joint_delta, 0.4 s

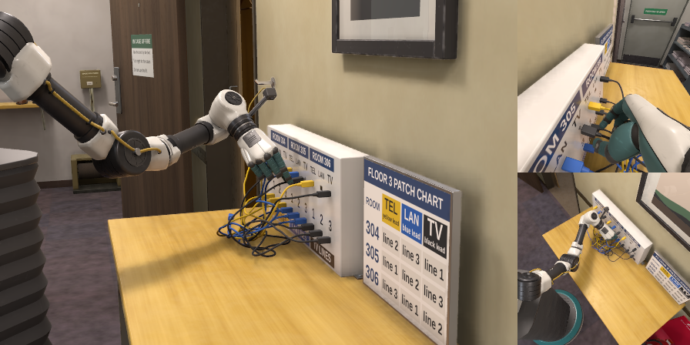R joints 39 14 61 -38 -102 134, 519 -507 168, 35 -42 -84, -77 -64 0, 9, tips 15 30 124, 16 63 125, 6 43 69, -10 42 61, -22 40 56. Torso joints 444. Base. Camera -886 -1275 496, 84 50 -19, 51 -86 -2

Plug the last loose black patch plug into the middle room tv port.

R503499490497504502495t500504500i500497500m500501506r500498506l501499504
